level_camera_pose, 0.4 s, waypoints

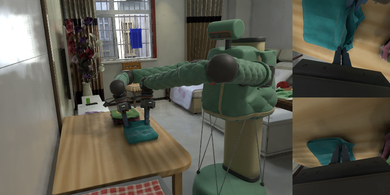R -130 439 1187, 18 97 -16, -27 21 94, 7. L -18 438 1221, -6 97 -24, -29 21 93, 4. Camera 493, -1 24 97, 100 5 0
R468610547518597484473521594007 L496610555494597476471521593004

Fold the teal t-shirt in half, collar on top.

R467611547520594474474531591008 L496611556497594467470531590002
